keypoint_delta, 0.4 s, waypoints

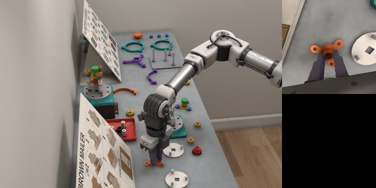R 29 921 985, 0 100 0, 67 0 74, 20. Base. Camera 1740, -1 55 83, 100 3 0

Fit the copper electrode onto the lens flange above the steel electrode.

R503378511513500518486500488 B500500500
